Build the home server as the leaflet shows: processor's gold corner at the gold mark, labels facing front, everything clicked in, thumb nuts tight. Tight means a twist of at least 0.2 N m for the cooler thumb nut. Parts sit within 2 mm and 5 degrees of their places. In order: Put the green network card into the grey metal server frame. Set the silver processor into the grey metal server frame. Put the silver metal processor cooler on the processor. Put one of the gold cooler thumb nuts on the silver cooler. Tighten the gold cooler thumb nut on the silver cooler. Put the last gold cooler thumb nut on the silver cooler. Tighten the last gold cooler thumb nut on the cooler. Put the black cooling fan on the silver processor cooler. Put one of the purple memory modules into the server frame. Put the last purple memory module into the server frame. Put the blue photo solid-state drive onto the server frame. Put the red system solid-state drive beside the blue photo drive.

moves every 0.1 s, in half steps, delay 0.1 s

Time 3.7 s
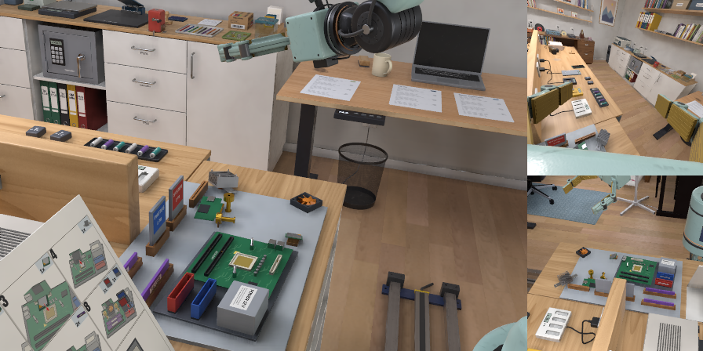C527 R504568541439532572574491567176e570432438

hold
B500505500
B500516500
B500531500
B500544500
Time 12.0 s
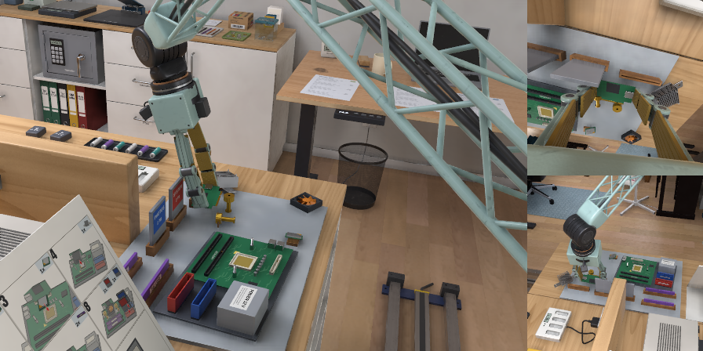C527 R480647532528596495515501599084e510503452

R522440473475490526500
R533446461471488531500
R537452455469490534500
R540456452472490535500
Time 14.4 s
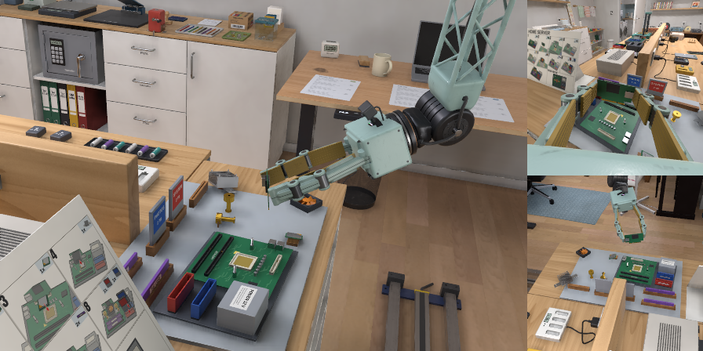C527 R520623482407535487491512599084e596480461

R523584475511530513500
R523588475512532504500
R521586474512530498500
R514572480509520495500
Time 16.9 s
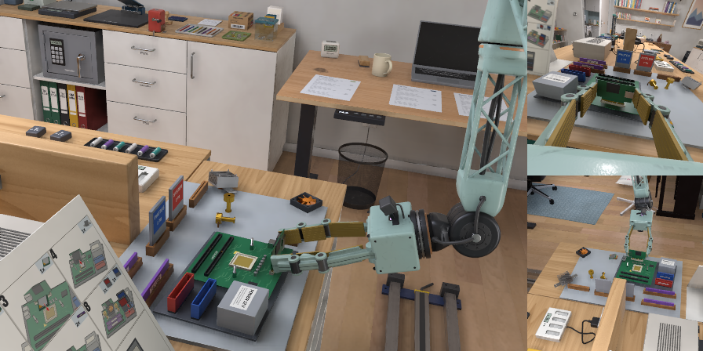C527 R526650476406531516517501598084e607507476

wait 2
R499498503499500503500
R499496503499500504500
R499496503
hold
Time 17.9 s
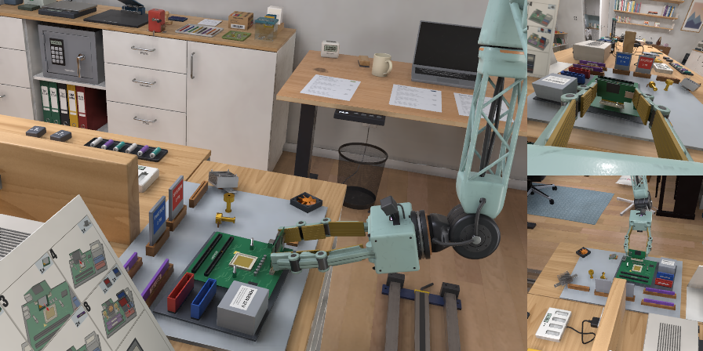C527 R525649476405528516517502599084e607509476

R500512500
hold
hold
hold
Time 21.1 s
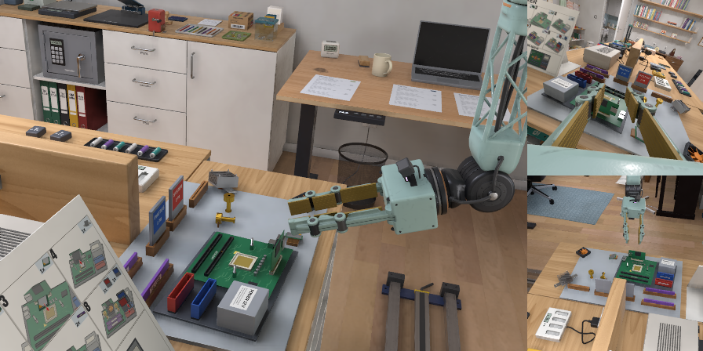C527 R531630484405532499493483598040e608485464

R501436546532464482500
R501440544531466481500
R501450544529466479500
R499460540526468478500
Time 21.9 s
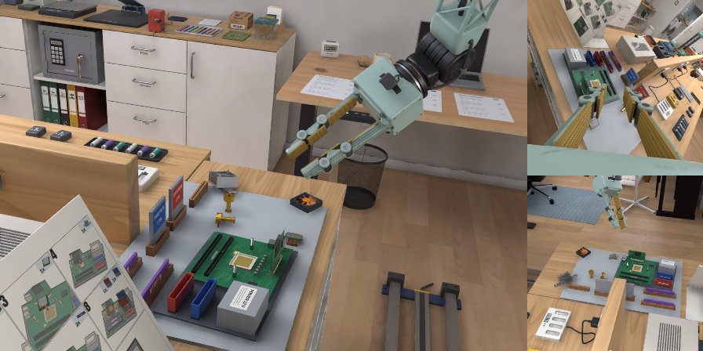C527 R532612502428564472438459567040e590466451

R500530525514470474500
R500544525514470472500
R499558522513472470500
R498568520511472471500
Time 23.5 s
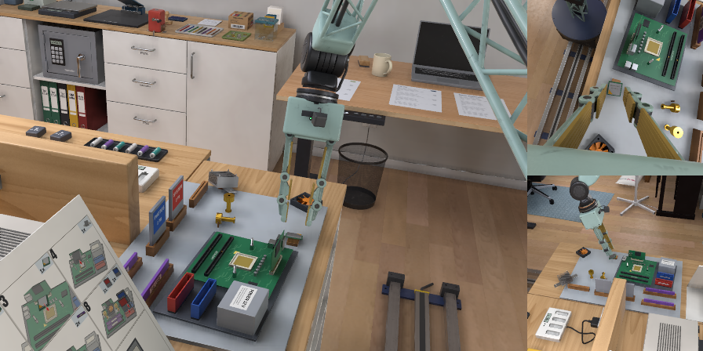C527 R532650512490592463401494512040e559487463

R500514494503502497500
R498526488505506496500
R498530488505504496500
R499524492
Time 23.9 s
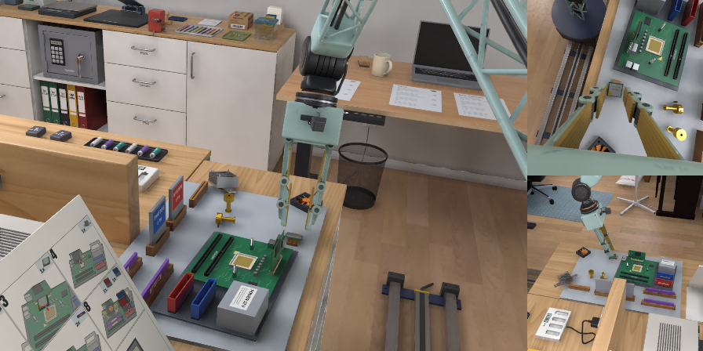C527 R532654510491593465401496514040e557487463

R498516494
R499508498
hold
R500500500500500500494
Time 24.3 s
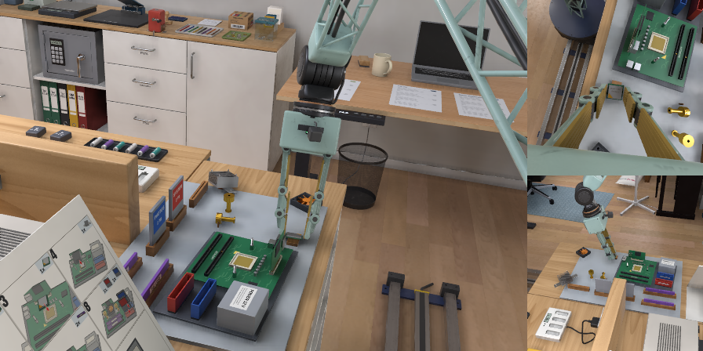C527 R532657509492594466401497514040e557488463

hold
R500500500
hold
hold
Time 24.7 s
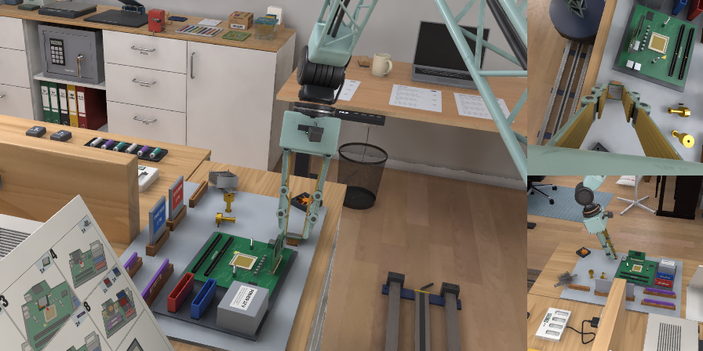C527 R532657509492594466401497514034e557488463

R499504498
R499508498
R499506498
R499506498500500500494
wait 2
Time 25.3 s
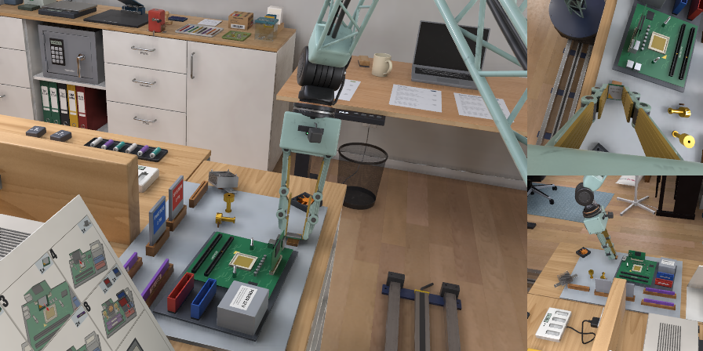C527 R532657509492594466401496514034e557488463

hold
hold
hold
R498480494503494501500
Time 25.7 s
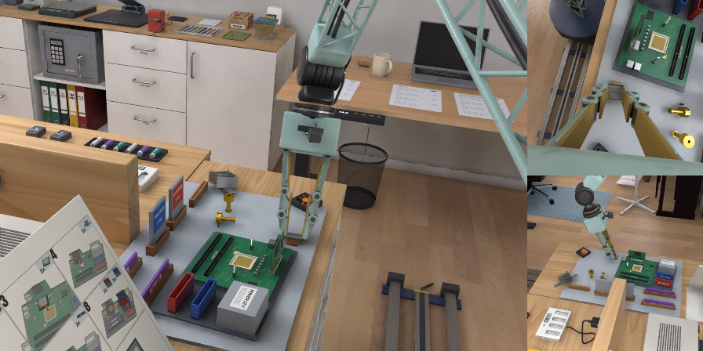C527 R532657509492594466401497514031e557488463

R494454489505484502500
R485430482508466504500
R476428474512450504500
R465442461513442506500
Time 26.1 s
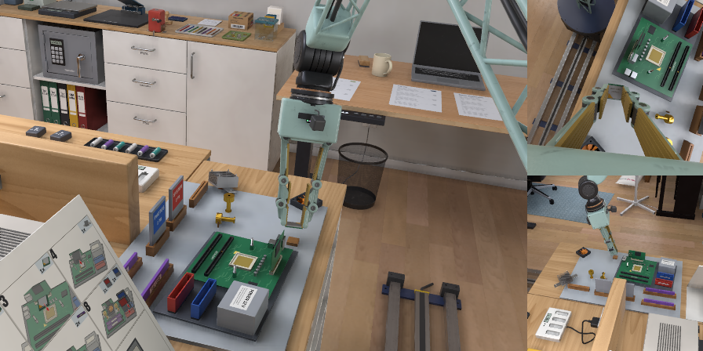C527 R529646506496596471401493491031e554476454

R457458449515440505500
R448474442515440505500
R443478435513442506500
R443480435513442506500
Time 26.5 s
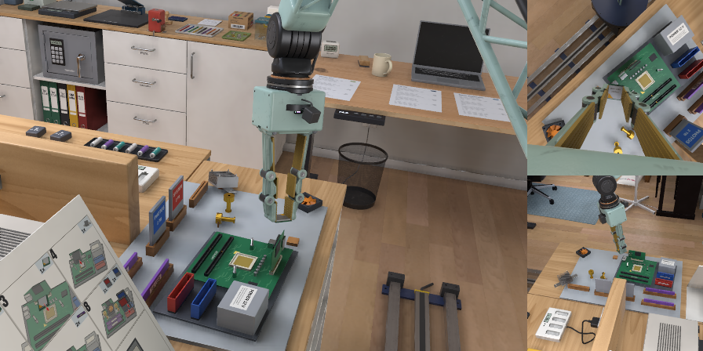C527 R519639494502598482415492449031e545463440

R444486437513442506500
R450500441513442506500
R457518449513442508500
R468542462512444509500
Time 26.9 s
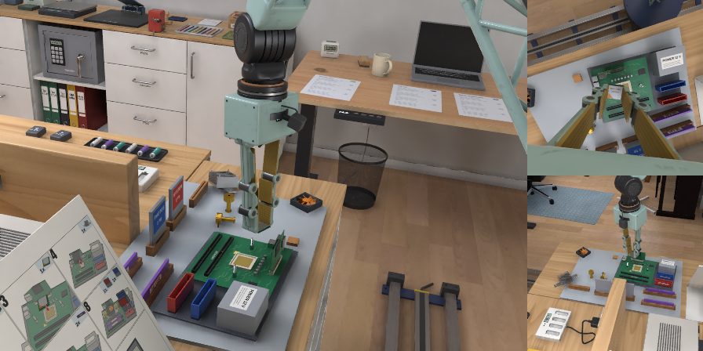C527 R508639481503600494445496417031e536456429

R476560473512448509500
R487564486508466506500
R495550491504484505500
R499526498
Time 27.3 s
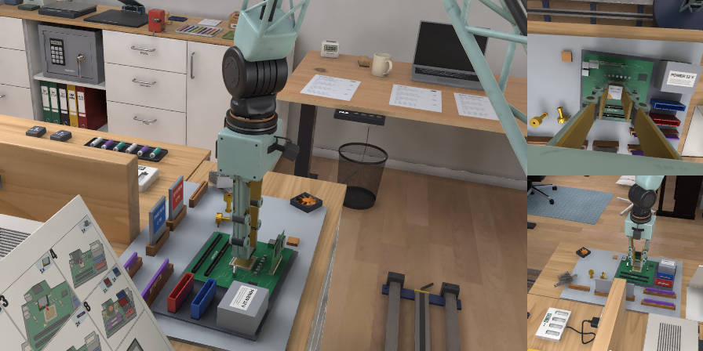C527 R505651477500600500469500405031e531461431

hold
R500498500500500500500
hold
hold
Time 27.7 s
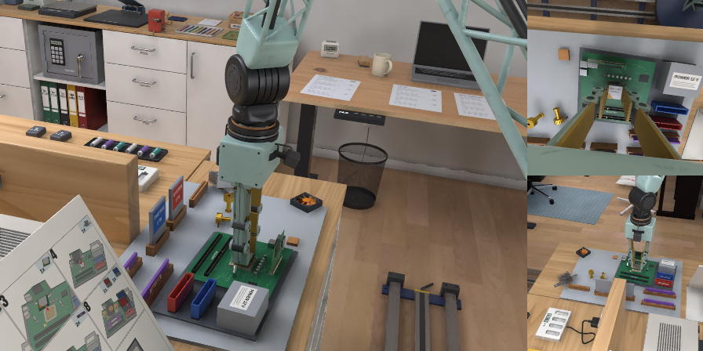C527 R505652477500600500469500405031e531461432

R501504497
R501506497
R500510500
R500512500
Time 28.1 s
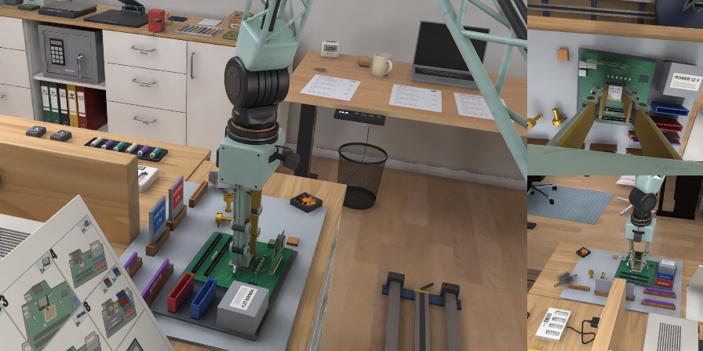C527 R505653477500600500469500405031e530462432

hold
hold
hold
R500502500500500500510
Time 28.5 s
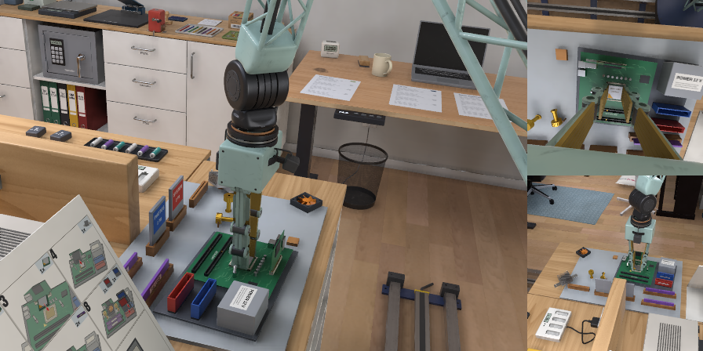C527 R505654477500600500469500405032e530463433

R500502500500500500505
hold
hold
hold
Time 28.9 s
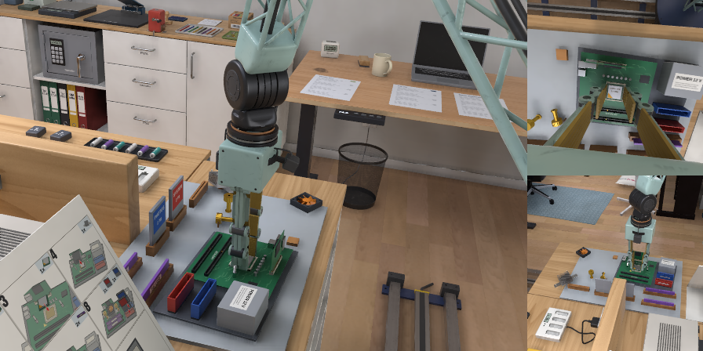C527 R505654477500600500469500405037e530463433

hold
hold
hold
R501476502
R499448509498498501535
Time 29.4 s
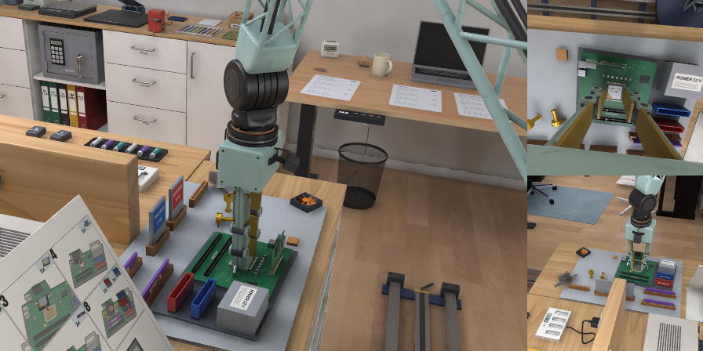C527 R505653477500600500469500405037e531462432

R497434533494494500500
R492448562488490502500
R489472589482488504500
R489488603479488507500
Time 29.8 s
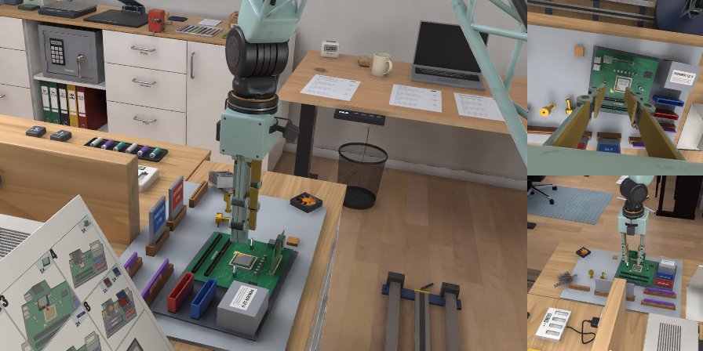C527 R504641488499600493475493403060e535461434

R488500610481488511500
R488502612482488515500
R488500610485486518500
R486502611486484520500
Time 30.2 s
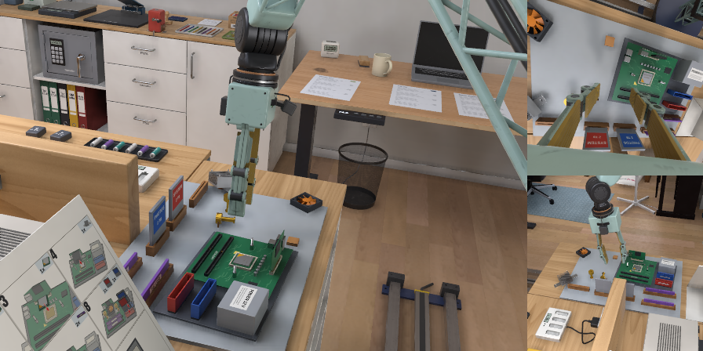C527 R501640511493597478486477404072e539477450

R486500611489482523500
R486500613490482527500
R487502608493480530500
R488504606495480534500
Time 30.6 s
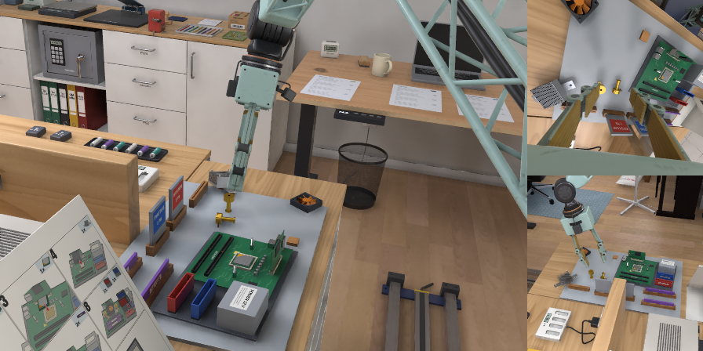C527 R498640534482593467504468405072e544499466

R488502599499480532500
R489502595502480531500
R487502585504480530500
R492504575508480529500
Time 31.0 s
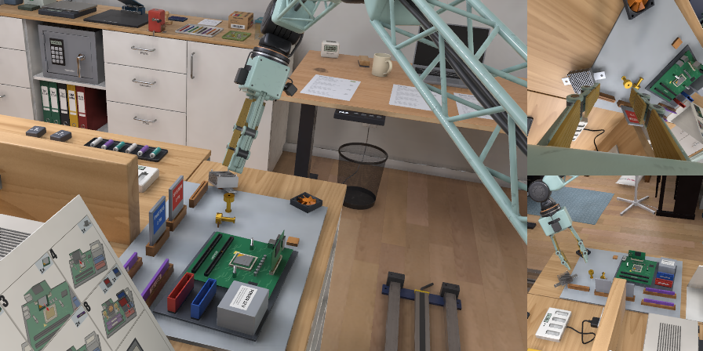C527 R495639553470588462526469408072e549525478

R493504566509482526500
R489502561509484526500
R487524549510486522500
R487546530508490516500
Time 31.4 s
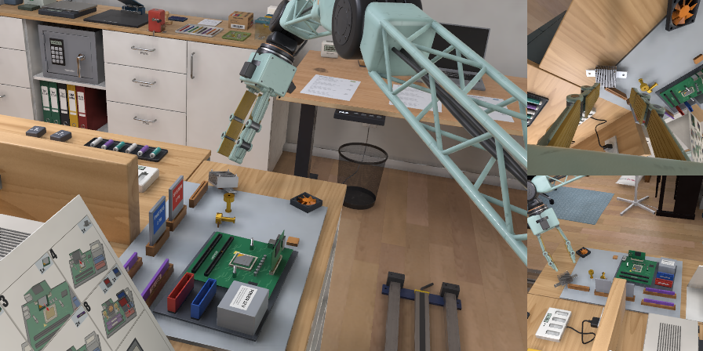C527 R494641566462585463542480411072e553547484

R488538513506496511500
R496520506
hold
hold
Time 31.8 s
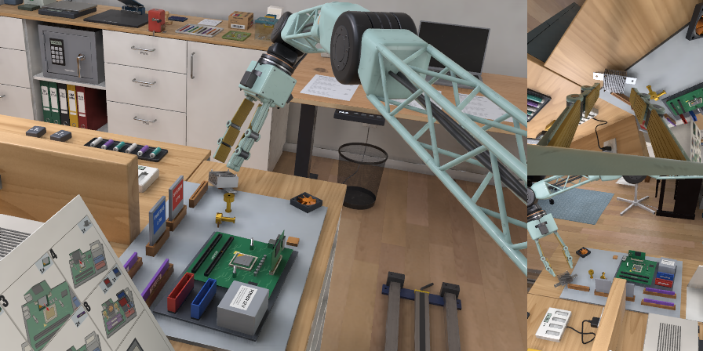C527 R493645567459584464545484412072e553552485

hold
R500500500500500500500
R498506501498498501500
R493522498496496501500
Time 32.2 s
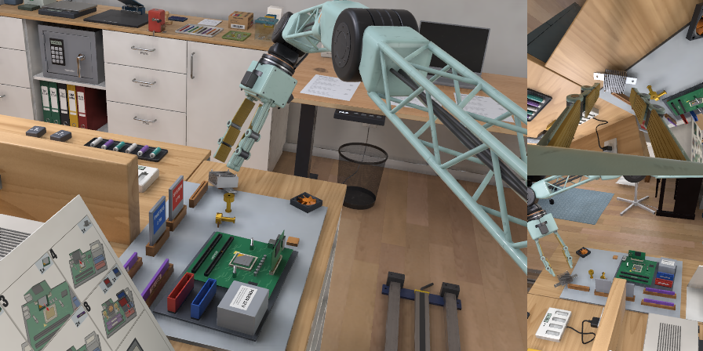C527 R492646567459584464545484412072e553554485

R490536495495496504500
R489538493495498504500
R495528493
R496518495
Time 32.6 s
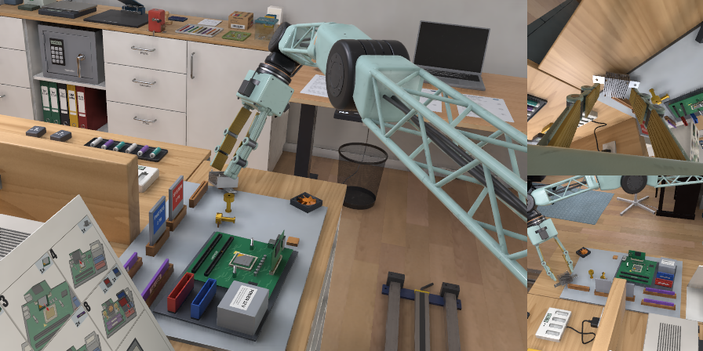C527 R491652566458582461547482413072e552566486

hold
hold
R500500500500500500460
R500500500500500500460
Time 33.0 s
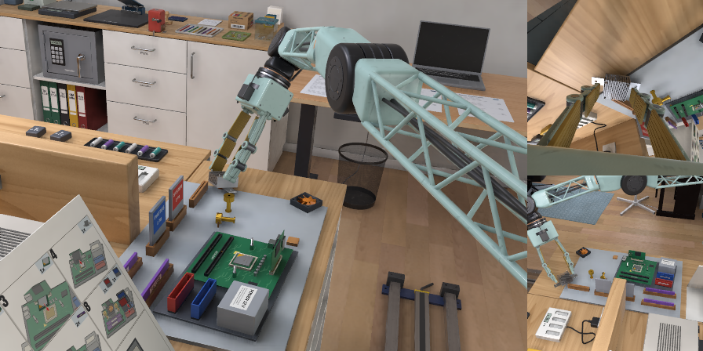C527 R490653566458582461547482413072e552566486

R500502500500500500460
R500500500500500500460
R500500500500500500490
R500500500500500500490
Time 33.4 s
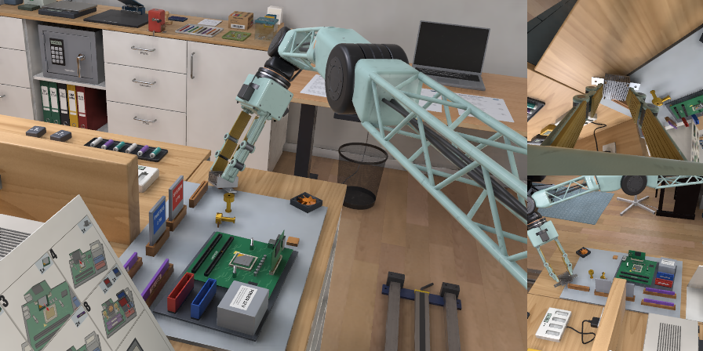C527 R490653566458582461547482413055e552567486

R500500500500500500490
hold
hold
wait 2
R501480496500502500500
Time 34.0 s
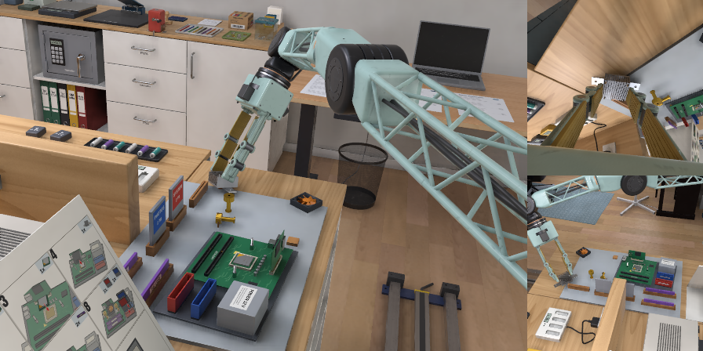C527 R490653566458582461547482413055e552567486

R502458489502504499500
R505448483503506497500
R507454477505510496500
R507460470504510494500
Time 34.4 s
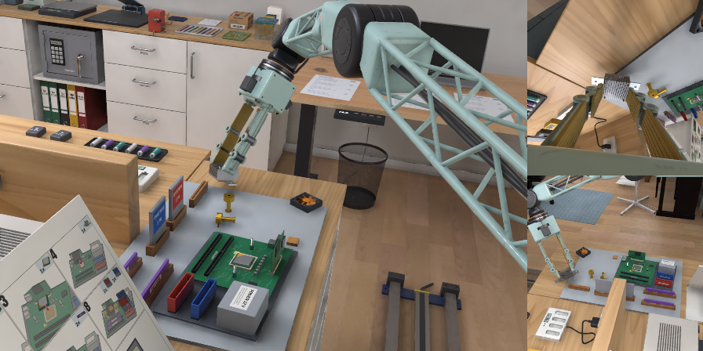C527 R491646562456582463543483411055e554543483

R510460467504510494500
R510464467504510494500
R509470454502512495500
R512478443502514495500
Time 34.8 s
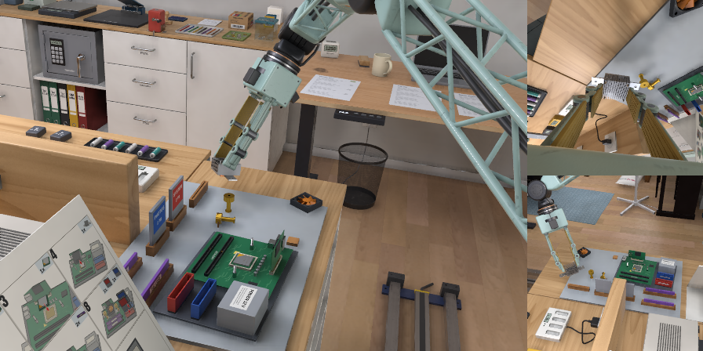C527 R493639555454584470534485407055e555516476

R510482433504516494500
R514486423504518492500
R514490413504520492500
R515494404504520492500
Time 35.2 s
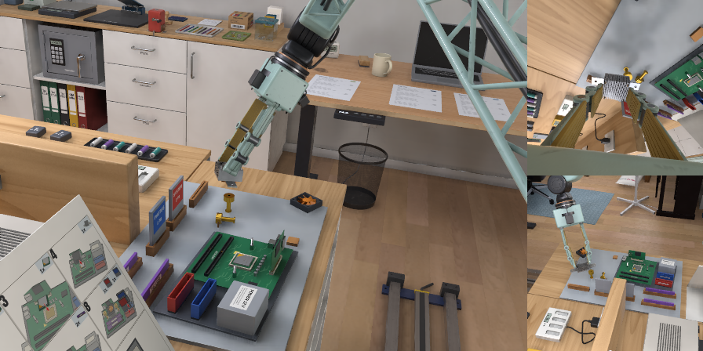C527 R495637539452586481519489403055e557491465

R516494395503522490500
R517496390501522491500
R517496390501522491500
R518496392502522493500
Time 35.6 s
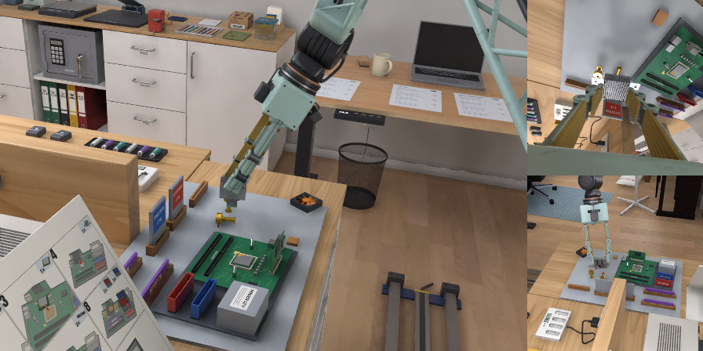C527 R499636516453588494500493400055e557470450

R515498391502522493500
R516500393502522493500
R515502397500522494500
R513502404500520494500
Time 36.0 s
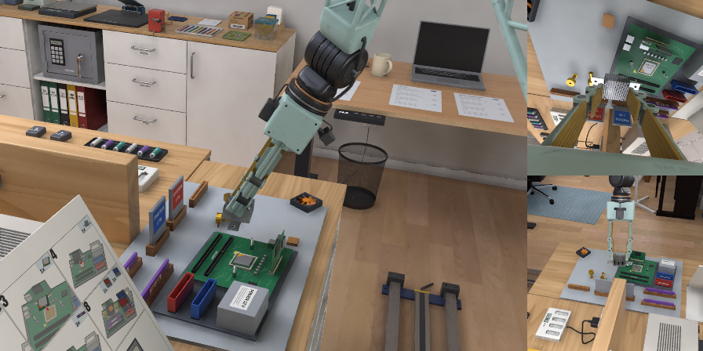C527 R503636494456590506482498402055e556456437

R512504418500518494500
R511506428500514494500
R507516447499510496500
R503530467499506498500
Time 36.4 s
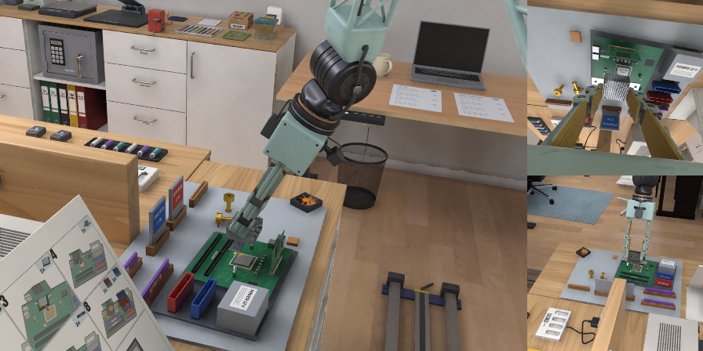C527 R505637479460591513470501405055e553450429

R501526485
R500512494
hold
hold
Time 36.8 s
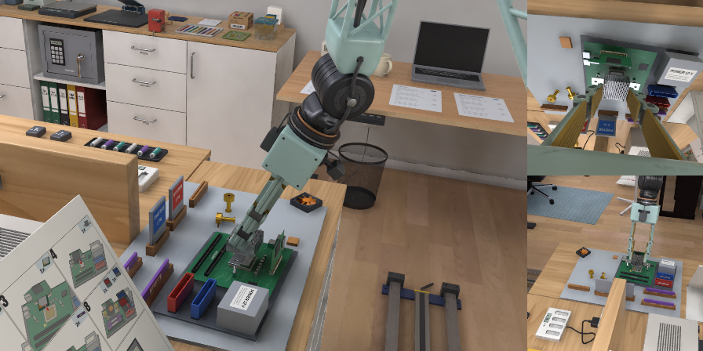C527 R506641477460591513469500405055e552452431

hold
R500502500
R500506500500502500500
R500508500
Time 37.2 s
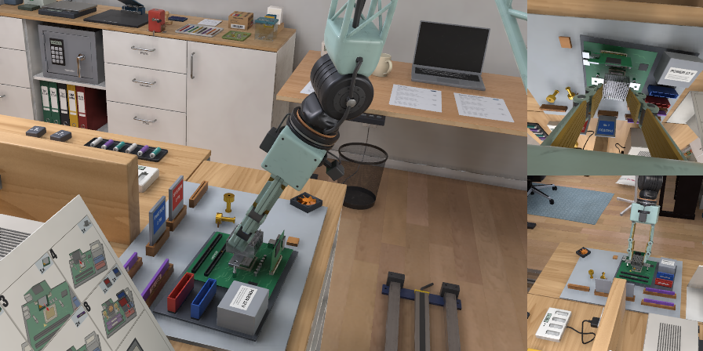C527 R506642477461591513469500405055e551452432

R500512500
R500522500
R500528500
R502520499
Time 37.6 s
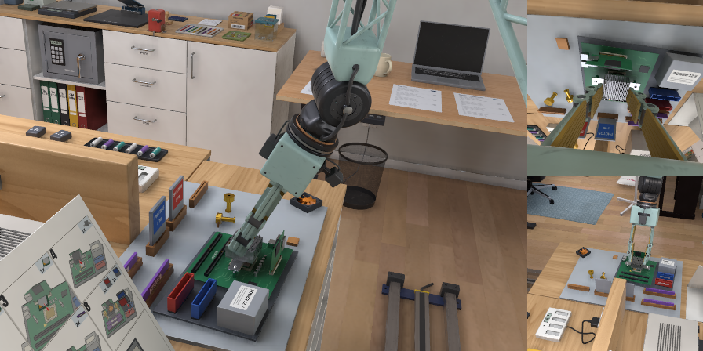C527 R505646477460591513469500405055e550456435

hold
hold
hold
R500502500499500498510
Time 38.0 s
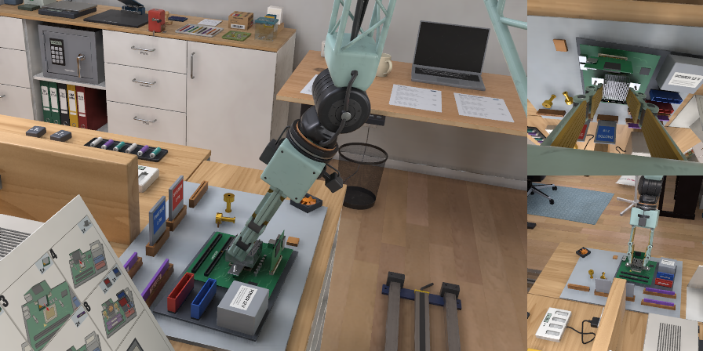C527 R506647477460591513469500405055e550456435

R500502500500500500509
hold
hold
R500502500499500498500
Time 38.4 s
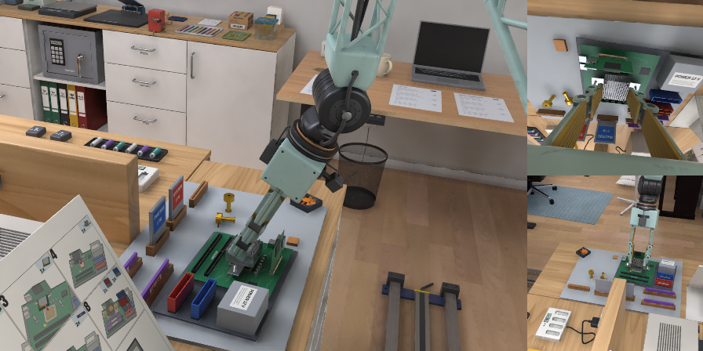C527 R506647477460591513469500405055e550456436

hold
hold
hold
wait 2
R504472501
